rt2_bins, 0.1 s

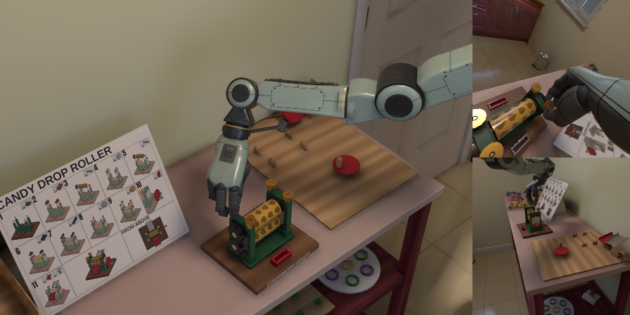R 608 439 172, -1 0 -100, -37 93 0, 16, tips 19 39 148, 31 76 150, 7 72 149, -13 48 73. Base. Camera -198 1321 1358, 51 -56 -66, -74 -67 0

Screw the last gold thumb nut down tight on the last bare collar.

0 128 128 128 128 128 111 252 127 126 130 128 129 128 128 130 129 128 128 127 128 128 128
